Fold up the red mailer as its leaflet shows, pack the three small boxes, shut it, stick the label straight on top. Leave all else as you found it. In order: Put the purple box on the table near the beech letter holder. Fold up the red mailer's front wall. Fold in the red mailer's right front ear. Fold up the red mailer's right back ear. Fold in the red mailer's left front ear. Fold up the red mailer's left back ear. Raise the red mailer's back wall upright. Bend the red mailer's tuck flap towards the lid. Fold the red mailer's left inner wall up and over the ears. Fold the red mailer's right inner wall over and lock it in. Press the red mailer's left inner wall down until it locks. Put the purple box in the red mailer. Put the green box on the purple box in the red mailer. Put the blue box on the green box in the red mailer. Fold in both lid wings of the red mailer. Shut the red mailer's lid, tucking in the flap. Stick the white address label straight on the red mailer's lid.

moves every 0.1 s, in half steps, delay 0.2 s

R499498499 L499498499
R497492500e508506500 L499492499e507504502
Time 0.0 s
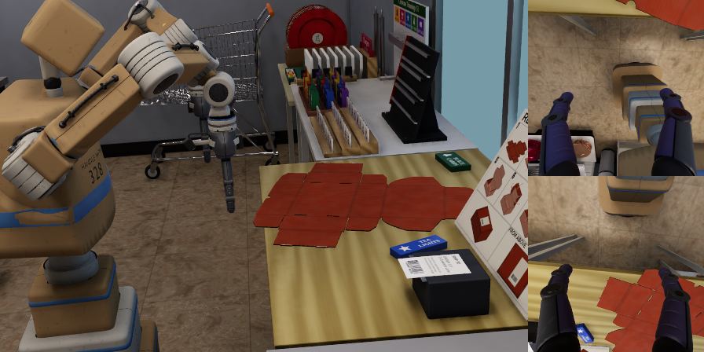C520 R473634598500600500489500599126t500426646i500574647e446552551 L454631675500600500511500401126t500575646i500426647e419549716

R496476498e517508498 L496476498e517506506
R497460497e523504498 L496460498e522500509
R499448499e518490502 L499448499e522492506
R497450500e507472504 L499448499e514478501
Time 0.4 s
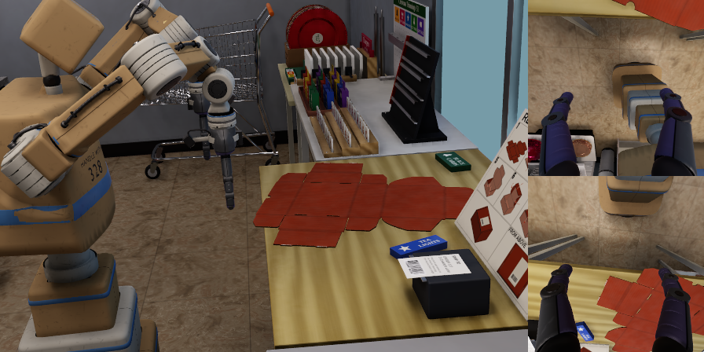C520 R473630598500600500489500599126t500426646i500574647e449552550 L454627675500600500511500401126t500575646i500426647e421549717

R496456498e500462506 L497454500e509468497
R497468497e501468504 L496468498e506470497
L497486497
hold
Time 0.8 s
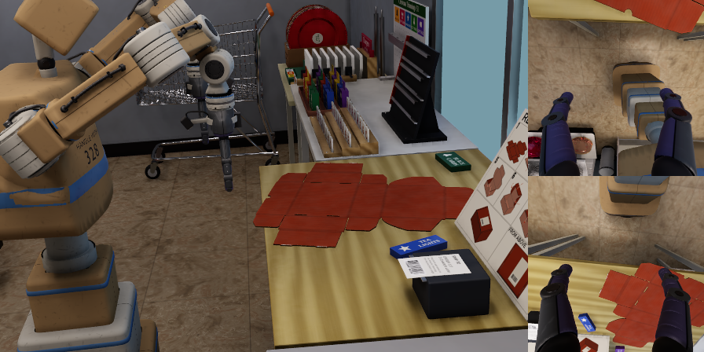C520 R472621598500600500489500599126t500426646i500574647e449545550 L454618675500600500511500401126t500575646i500426647e423543718

hold
hold
hold
hold
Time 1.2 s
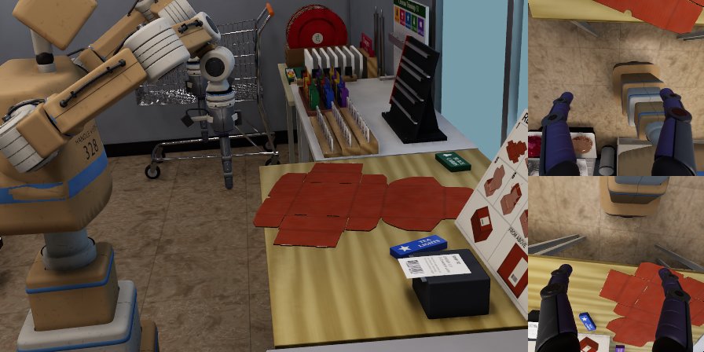C520 R473621598500600500489500599126t500426646i500574647e450545550 L454618675500600500511500401126t500575646i500426647e423543718

B503501503
B508503507
B513505513
B518506517
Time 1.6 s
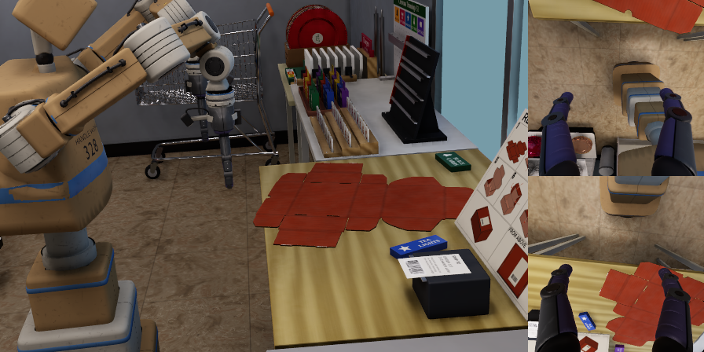C520 R474620599500600500488500599126t500426646i500574647e452545552 L454618676500600500512500401126t500575646i500426647e424543719

B524508522
B528510526
B533513531
B536514534
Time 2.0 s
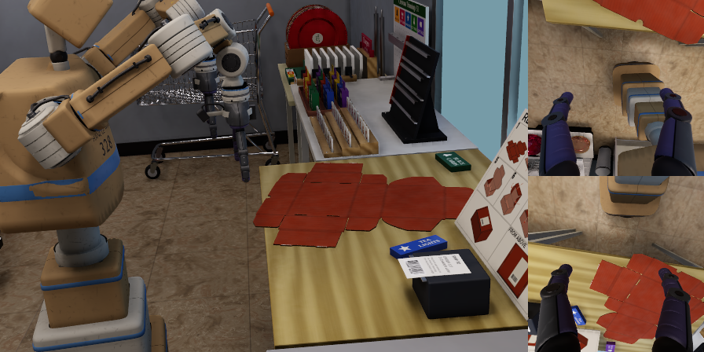C520 R484621610500600500482500598126t500426646i500574647e464545561 L459618685500600500518500402126t500575646i500426647e426543726

B539515536
B541516539
B544517542
B545517543
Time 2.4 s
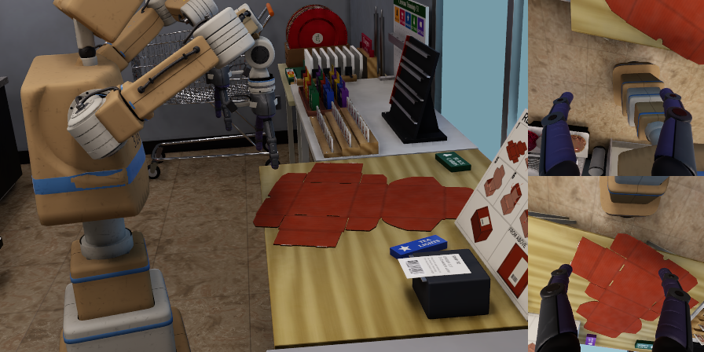C520 R498621630500600500472500596126t500426646i500574647e484545579 L466618702500600500528500404126t500575646i500426647e429543739

B546517543
B546518544
B544517542
B544517542
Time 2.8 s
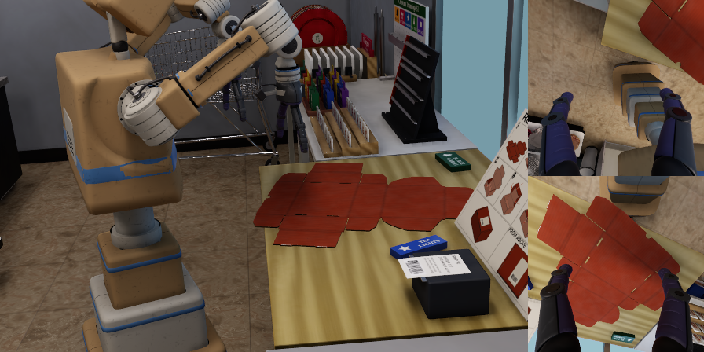C520 R513621655500600500461500592126t500426646i500574647e505545603 L473618723500600500540500408126t500575646i500426647e430543755

B542516539
B540515537
B537514535
B532512531
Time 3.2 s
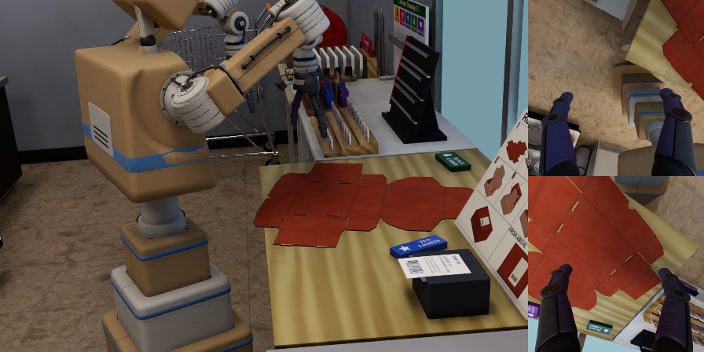C520 R524621680500600500450500587126t500426646i500574647e522545627 L476618743500600500550500413126t500575646i500426647e430542770

B529511527
B524509522
B519507518
B514505514
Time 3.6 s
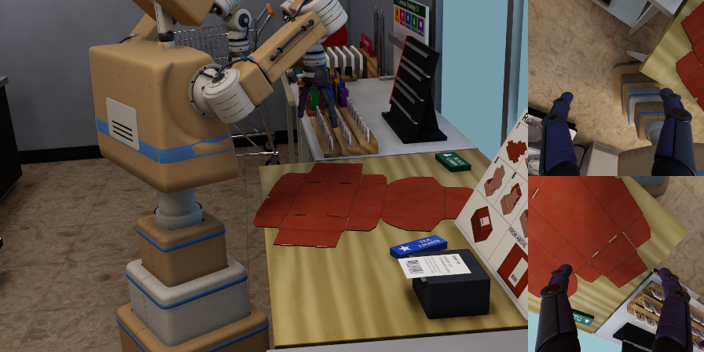C520 R529621698500600500443500582126t500426646i500574647e532545645 L477618757500600500557500418126t500575646i500426647e429542780

B509503508
hold
hold
hold
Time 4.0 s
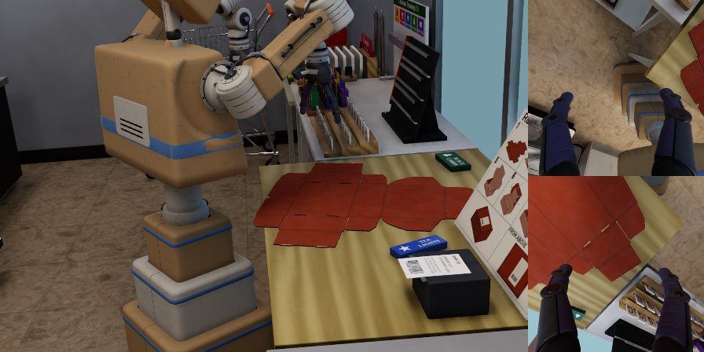C520 R531621705500600500441500581126t500426646i500574647e535545651 L477618762500600500559500419126t500575646i500426647e428542784

hold
hold
R516502485502502496500t500507500i500493500e506496486
R534504469503506492500t500512500i500488500e513488466
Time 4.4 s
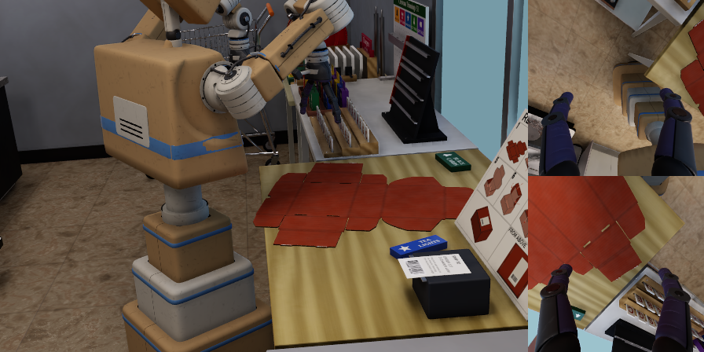C520 R531621704500600500441500581126t500426646i500574647e535545651 L477618761500600500559500419126t500575646i500426647e429543783

R559508445505510487500t500511500i500489500e518476440
R579512426508514485500t500509499i500490499e515466423
R591516415508514482500t500507500i500489500e519474414
R595516411508516482500t500505500i500490500e524494415
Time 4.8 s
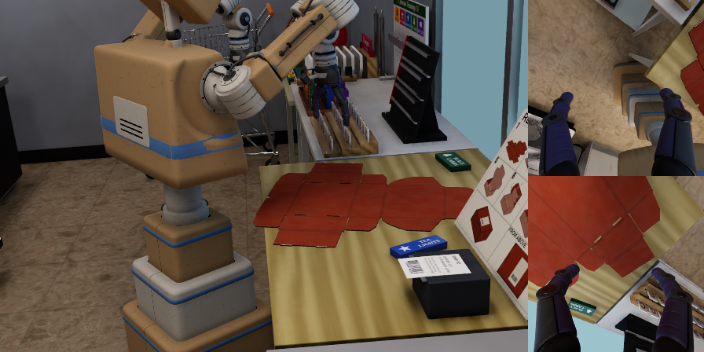C520 R543623695508600503447502585105t500439646i500561647e538540640 L477618761500600500559500419126t500575646i500426647e429542783

R597516413506516480500t500506500i500495500e528512419
R598516414508516479500t500506500i500496500
R597518413506516478500t500500501i500493500
R594518416506516478500t500511501i500475498
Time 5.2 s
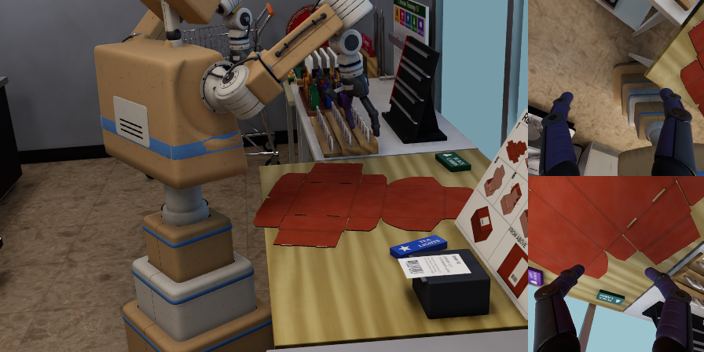C520 R564627677522597507457503590089t500446646i500552647e543541621 L477618761500600500559500419126t500575646i500426647e429543784

R594522416506516478500t500502500i500500499
R593524418508516479500i500506500
R595526417508516479500t500497499e515556428
R595528417508516479500e514568430
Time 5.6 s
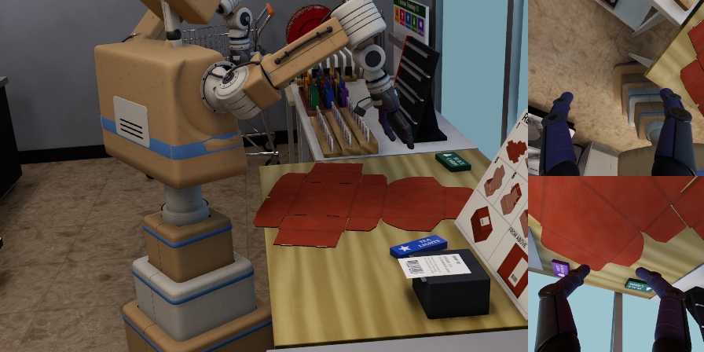C520 R584632660536593509468504595077t500450647i500544646e547549605 L477618761500600500559500419126t500575646i500426647e429543784

R595530417506516478500e509570437
R595528420506516478500e502568441
R596528419506516478500e498564448
R595530420508516479500e496556457
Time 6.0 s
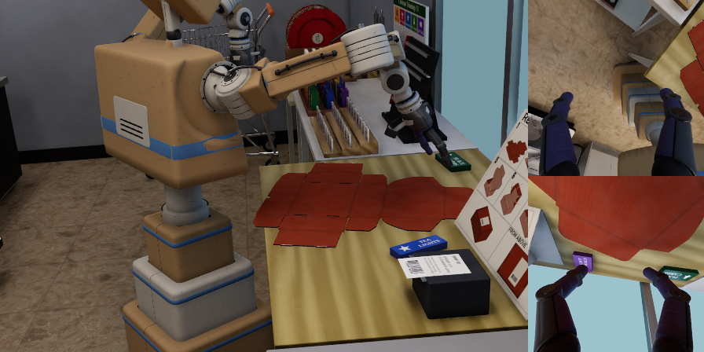C520 R604638643550586509479502598083t500449646i500549647e549562590 L477618761500600500559500419126t500575646i500426647e429543784

R592534434505514482500e499548479
R590538449505510485500e508544500
R572536471503506489500e511534515
R548528490
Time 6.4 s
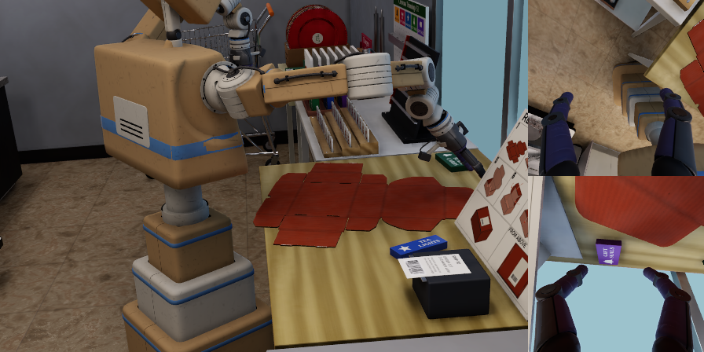C520 R624646629560580506489500599083t500449646i500549647e548573584 L477618761500600500559500419126t500575646i500426647e429543784

R524512502
hold
hold
R496496501
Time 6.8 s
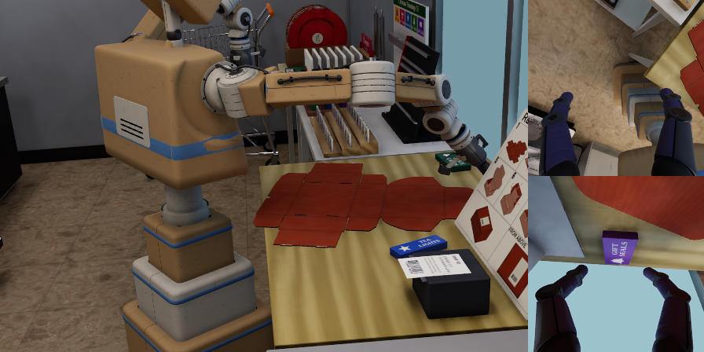C520 R631650627562578506490500600083t500449646i500549647e550575587 L477618761500600500559500419126t500575646i500426647e428543784

R499498501t500506500i500495500
R501504501
R507512504500502500500
R514524506t500507500i500489500
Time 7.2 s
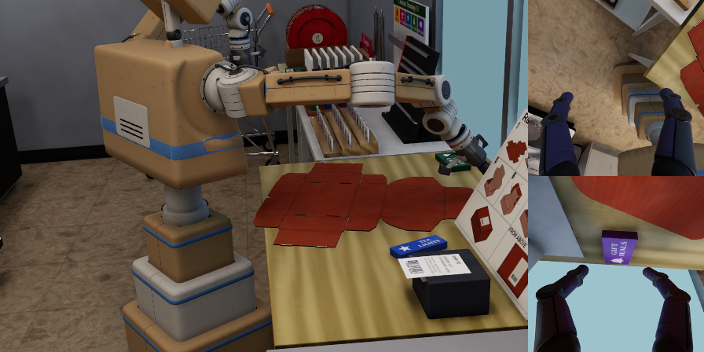C520 R631651627562578506490500600076t500454646i500546647e550576587 L477618761500600500559500419126t500575646i500426647e429543783

R520534506500502500500t500501500i500499500
R517540503t500505500i500486499
R508538503t500497500i500504500
R501528501t500498500i500504500
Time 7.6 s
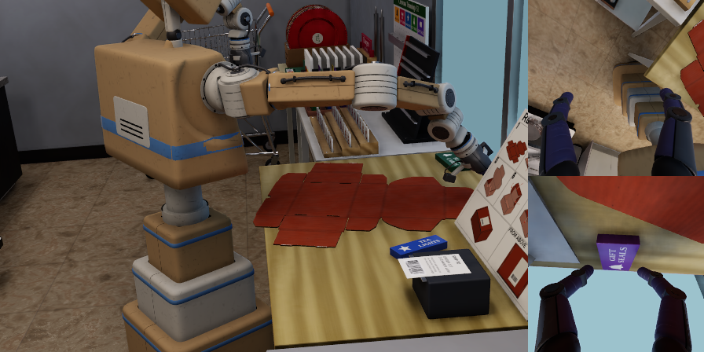C520 R635658628562578505492500600065t500458646i500540647e552579593 L477618761500600500559500419126t500575646i500426647e429543783

R499516501
R499504501
hold
Ri500503500
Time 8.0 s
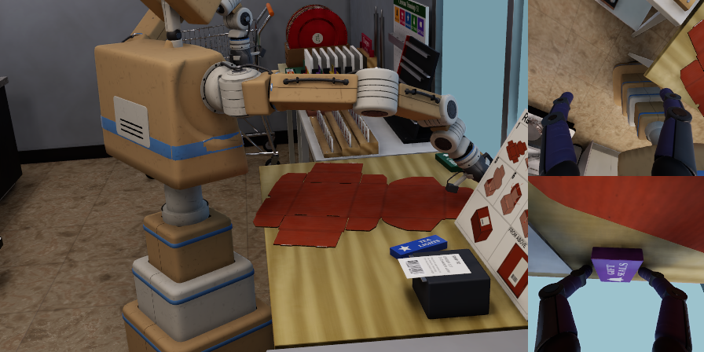C520 R636663628562578506492499600069t500456646i500542647e553582594 L477618761500600500559500419126t500575646i500426647e428543784

Rt500499500
Rt500506500i500495500
Rt500512500i500488500
hold
Rt500512500i500488500
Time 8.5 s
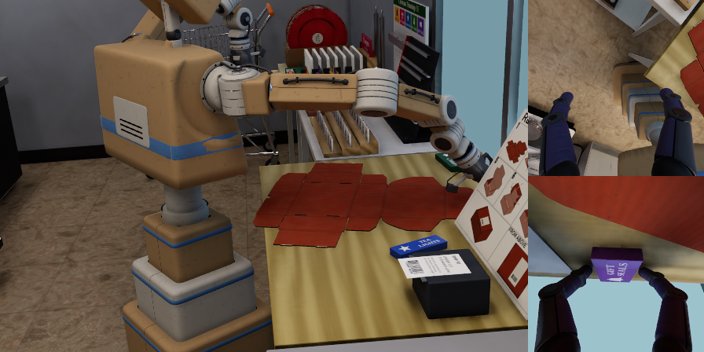C520 R636663629562578505492500600063t500459646i500539647e553582595 L477618761500600500559500419126t500575646i500426647e429543783

Rt500502499i500497499
Rt500506498i500490498
Rt500511497i500483496
R494500500500502500500t500514497i500481495
Rt500515497i500480495
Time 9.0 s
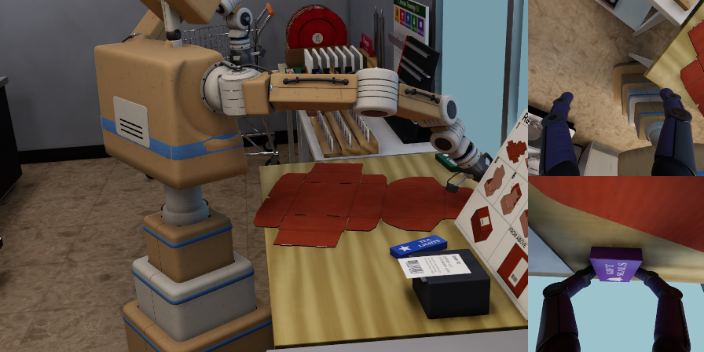C520 R636663629562578506492500600051t500465645i500532646e553582595 L477618761500600500559500419126t500575646i500426647e429543783

R494490497
R494478500
R494460505
R488450514500498500500
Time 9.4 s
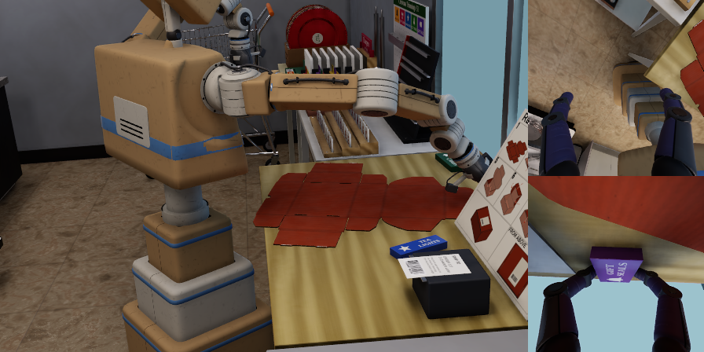C520 R636661629562578505492500600049t500466645i500532646e553581594 L477618761500600500559500419126t500575646i500426647e429543783

R475454537
R458466564500496500500e505476523
R445478587500494500500
R437486600500494500500
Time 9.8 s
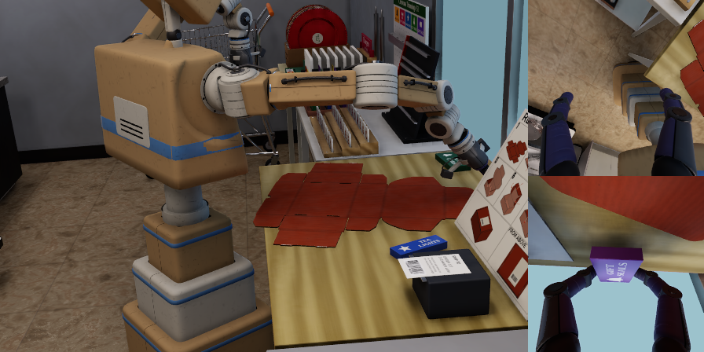C520 R631653636562578506491499600049t500466645i500532646e553577594 L477618761500600500559500419126t500575646i500426647e428543784

R434490605500494500500
R433490607499494501500
R431490608499492501500e510492581
R431490611500492500500e505490588
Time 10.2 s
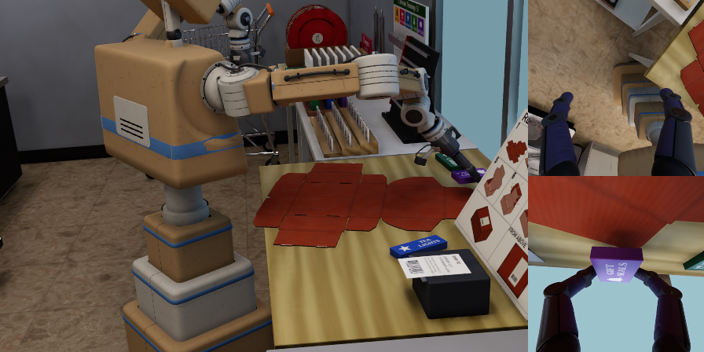C520 R619652657562578509486500599049t500466645i500532646e555575605 L477618761500600500559500419126t500575646i500426647e429542784

R433492607500492500500e501492592
R434496605500494500500e495500597
R431500608500494500500e488506601
R431502608500492500500e482506604
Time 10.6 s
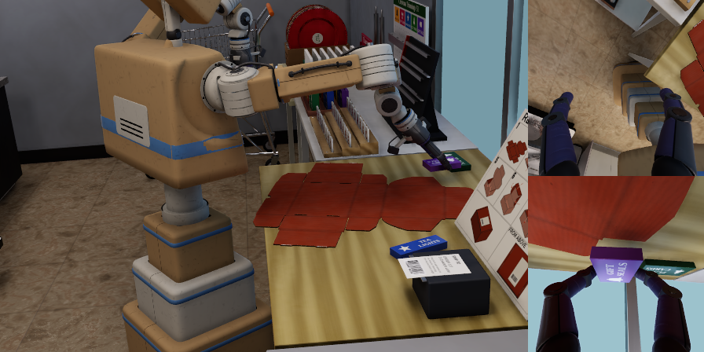C520 R605651680562578512481500598049t500466645i500532646e555573623 L477618761500600500559500419126t500575646i500426647e429543783

R434504605500492500500
R435504604500494500500
R434502602501494501500
R437504597500492500500
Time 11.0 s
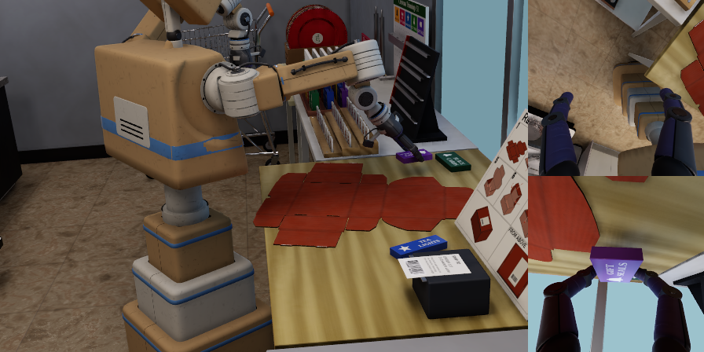C520 R592652703561578515476500597049t500466645i500532646e550575644 L477618761500600500559500419126t500575646i500426647e429543783

R452502572
R466500548501496499500
R485498522
R494498505
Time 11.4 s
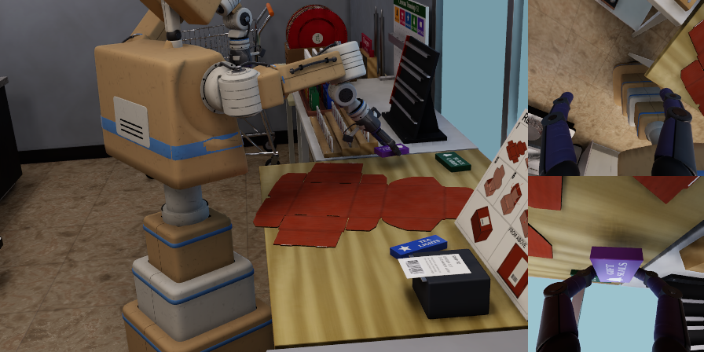C520 R581653719560578517473500596049t500466645i500532646e542577658 L477618762500600500559500419126t500575646i500426647e429543783

hold
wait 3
R499494496
hold
R499494496
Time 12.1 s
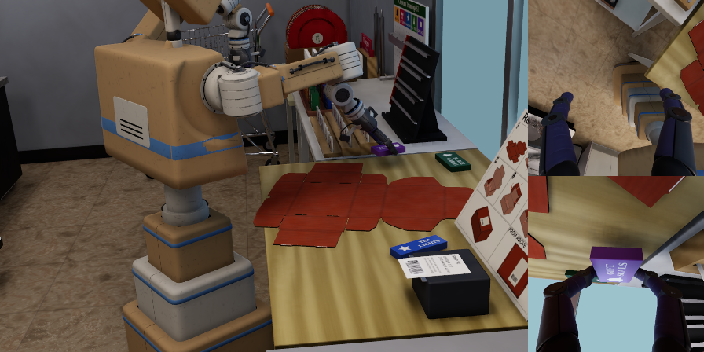C520 R581653720560578518472500596049t500466645i500532646e542577659 L477618761500600500559500419126t500575646i500426647e428543783

hold
hold
hold
R497510497
R497524497
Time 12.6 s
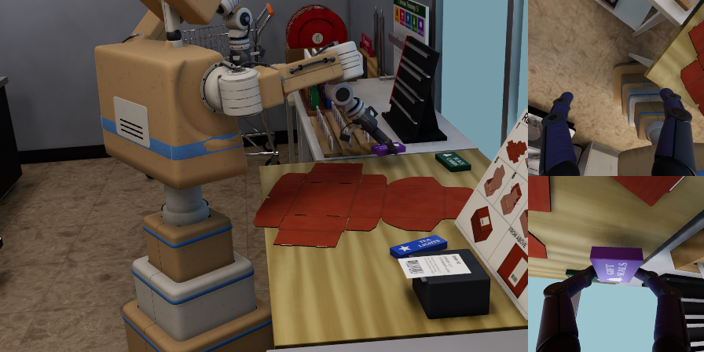C520 R581653720560578518472500596049t500466645i500532646e542577658 L477618761500600500559500419126t500575646i500426647e428543783

R499536499
R499538499e494524508
R499532496e493516510
R499516496e496510504
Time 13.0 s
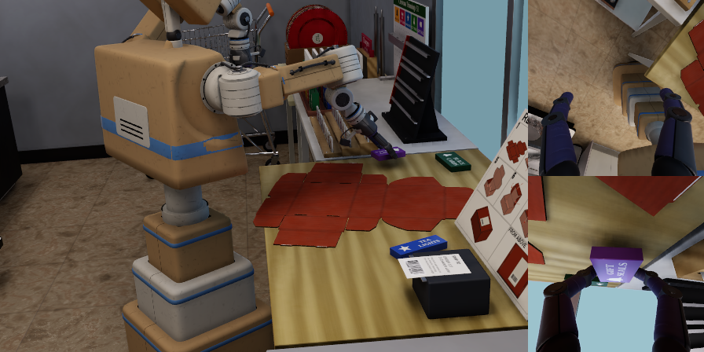C520 R581659720560578517472500596049t500466645i500532646e541582659 L477618761500600500559500419126t500575646i500426647e429543783

R497506497
hold
hold
hold
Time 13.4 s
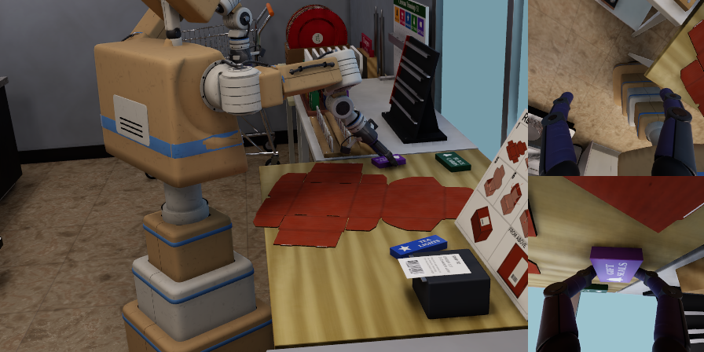C520 R581663720560578517472500596049t500466645i500532646e541583660 L477618761500600500559500419126t500575646i500426647e429542784

R500496497t500510498i500485497
Rt500504499i500495499
Rt500499500i500501500
Rt500497500i500503500
Rt500495500i500505500
Rt500488500i500513500
Rt500491500i500511500
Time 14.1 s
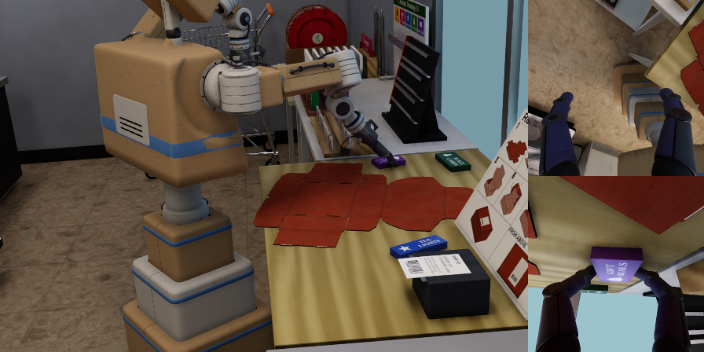C520 R581663720560578518472500596054t500463646i500535646e541583659 L477618761500600500559500419126t500575646i500426647e429542784

Ri500507500
hold
hold
R499494499
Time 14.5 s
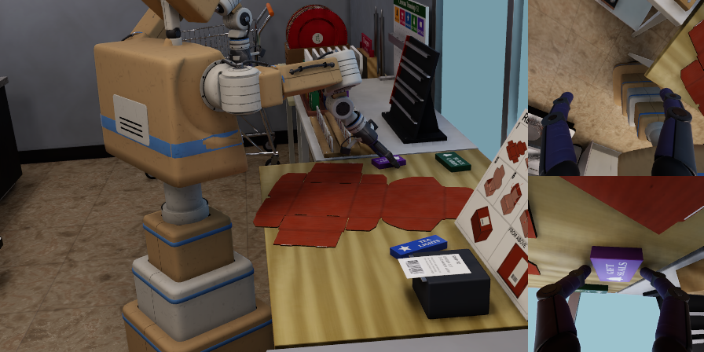C520 R581663720560578518472500596074t500454646i500545646e541583659 L477618761500600500559500419126t500575646i500426647e429542784

R499482499
R496464498
R487438495
R475418496
R461414496e485432511
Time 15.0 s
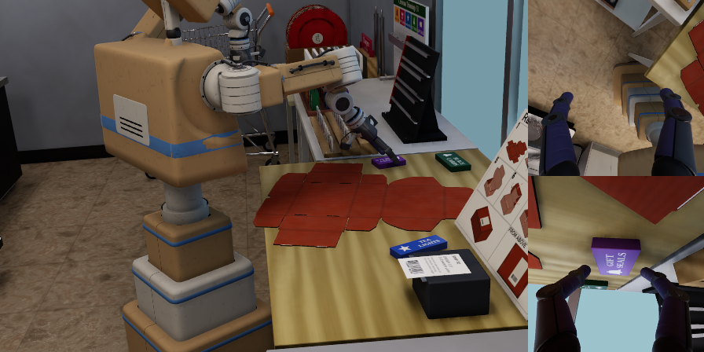C520 R580656720560578518472500596074t500454646i500545646e541578659 L477618761500600500559500419126t500575646i500426647e429542784

R451418497e473416515
R456436494e473430512
R469456496e477454511
R483478497e486478508
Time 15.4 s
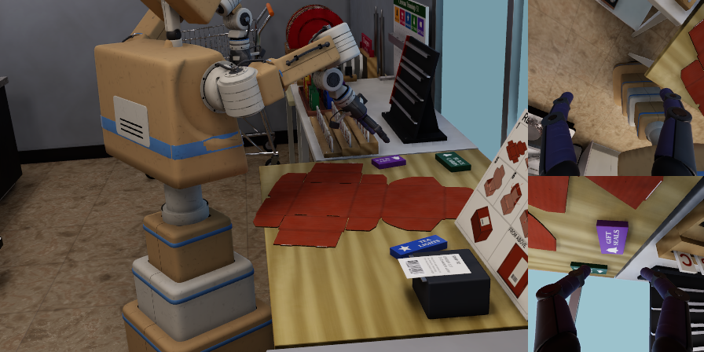C520 R571640720561577518472499596075t500454645i500545646e538563660 L477618761500600500559500419126t500575646i500426647e429542784

hold
hold
hold
B500500498
B499501491
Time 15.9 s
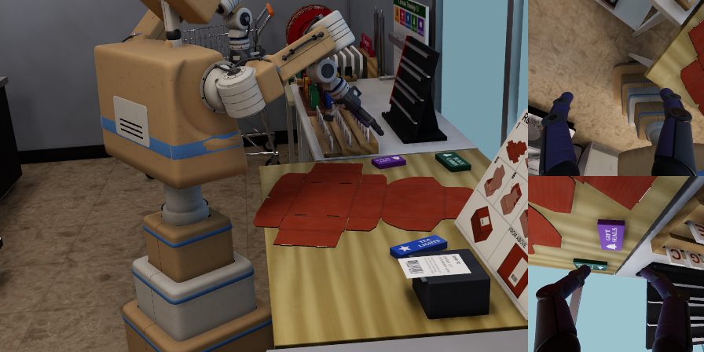C520 R570637719560578518472500596074t500454645i500545646e536560660 L477618761500600500559500419126t500575646i500426647e429542783

B497503480
B495504469
B494505459
B492507449
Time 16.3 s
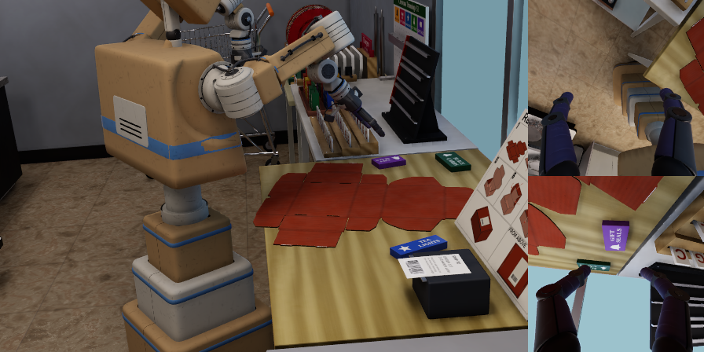C520 R570637715561578515476500597074t500454645i500545646e534560655 L479618760500600500556500417126t500575646i500426647e433542784

B491508440
B490509434
B489509426
B488510421
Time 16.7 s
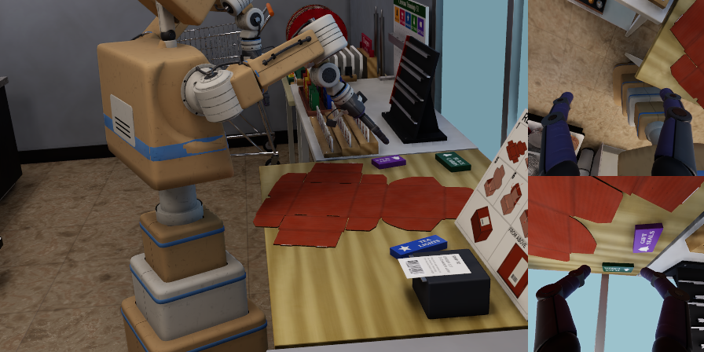C520 R571637694563578506491500600074t500454645i500545646e526560640 L488618753500600500543500410126t500575646i500426647e447542783

B488511419
B488511418
B488511417
B488511417
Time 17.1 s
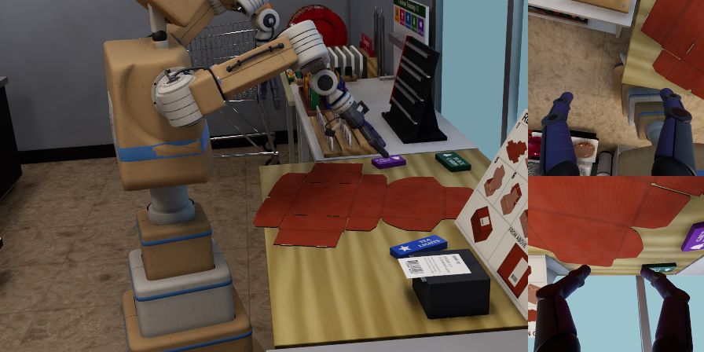C520 R567637663562578492514500599074t500454645i500545646e511560621 L500618739500600500521500402126t500575646i500426647e467542778

B488511421
B489510423
B490509429
B491509435
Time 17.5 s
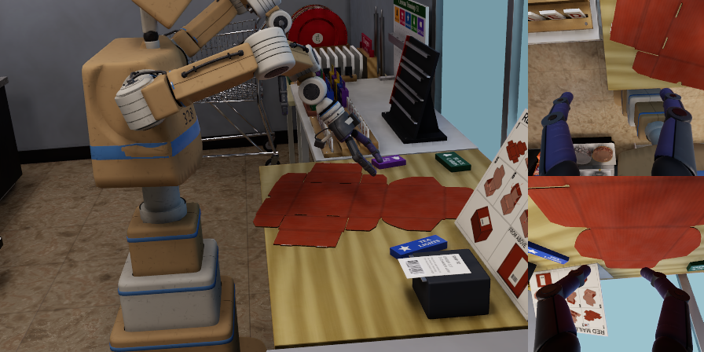C520 R556637634559578477536500593074t500454645i500545646e491560605 L508618723499600500498500400126t500575646i500426647e485542769

B491508444
B493506454
B494504464
B496503473
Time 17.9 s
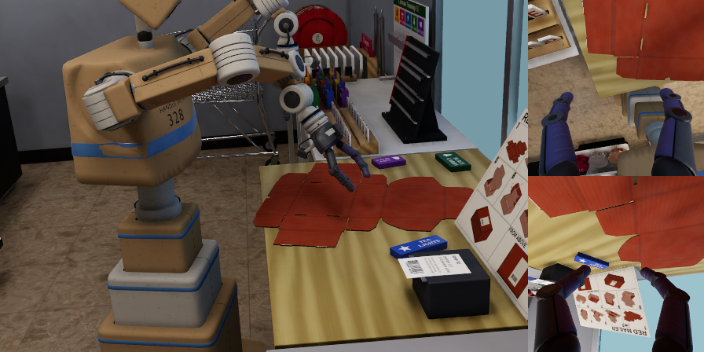C520 R543637613554578467552500585074t500454645i500545646e476560598 L512618710499600500480500402126t500575646i500426647e497542760

B498502484
hold
hold
hold
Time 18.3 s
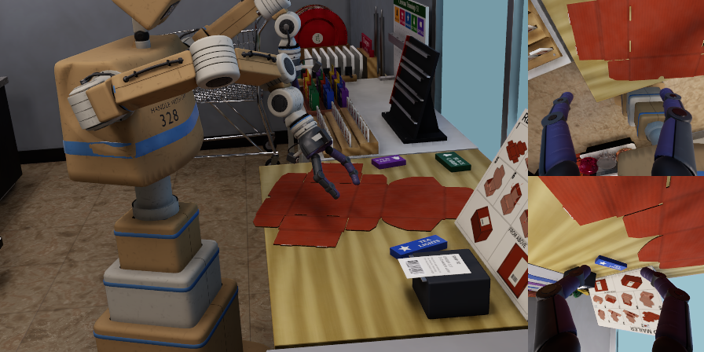C520 R537637606551578464558500581074t500454645i500545646e470560596 L513618705500600500473500404126t500575646i500426647e500542756

hold
hold
Lt500503498i500497498
Lt500512493i500488494
Lt500521486i500478487
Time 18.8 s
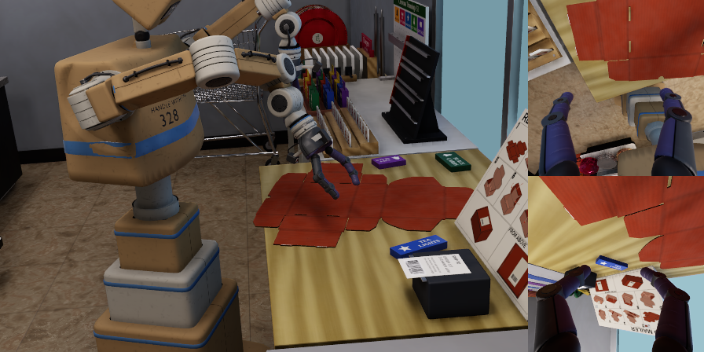C520 R537637606551578464558500581074t500454645i500545646e470560596 L513618705500600500473500404126t500575646i500426647e500542757

Lt500524483i500476485
Lt500517486i500482487
hold
Lt500501497
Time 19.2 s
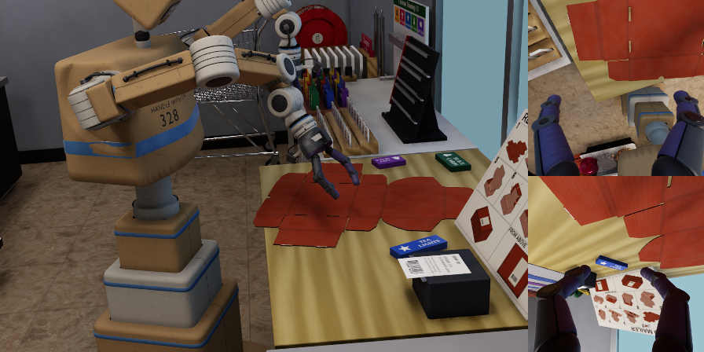C520 R537637606551578464558500581074t500454645i500545646e470560596 L513618705500600500473500404126t500598631i500404634e500542757

hold
hold
Rt500494501i500507501 Lt500501499
Rt500476499i500524499 Lt500502499
Rt500458491i500543491
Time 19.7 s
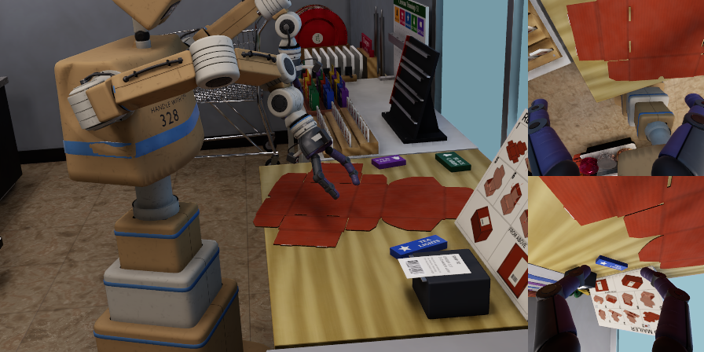C520 R537637606551578464558500581077t500453646i500546646e470560596 L513618705500600500473500404126t500600627i500398629e500542757

Rt500456483i500548483
Rt500468482i500535483
hold
Rt500493493
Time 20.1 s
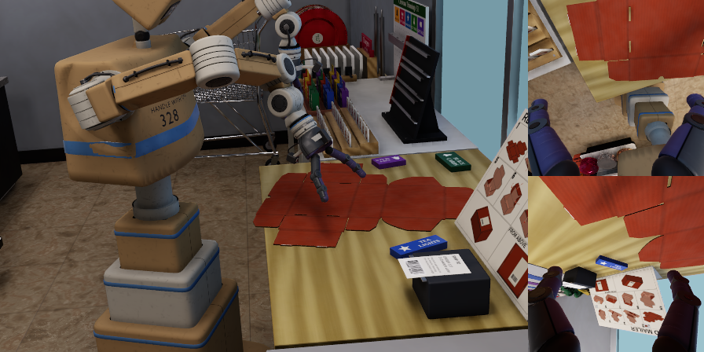C520 R537637606551578464558500581126t500407633i500596634e470560596 L513618705500600500473500404126t500602626i500398629e500542757

Rt500495495
Rt500499498
Rt500503502i500497502
R490498504497490503500t500512510i500487508e499492499 L502502496500490500500e500498494
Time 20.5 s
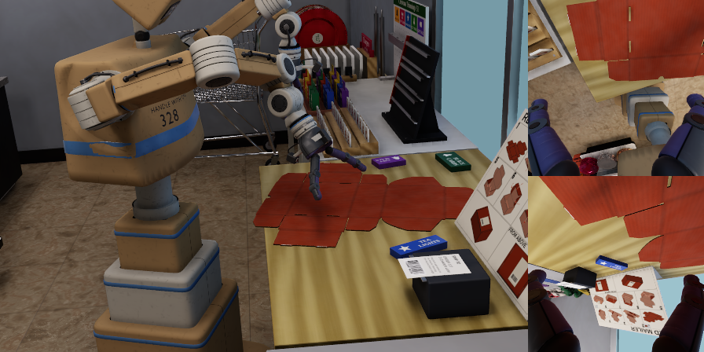C520 R537637606551578464558500581126t500399627i500602629e470560596 L513618705500600500473500404126t500602626i500398629e500542757

R481500512494476505500t500512510e493480496 L506508492499476501500e499494490
R465500524490458512500t500511509i500488507e488474484 L513516485499454501500e495490483
R452502534485440519500t500512508i500490506e484474474 L519524479499434501500e492486474
R446504539482430522500t500511507i500488508e483482464 L524526475497424503500e498492472
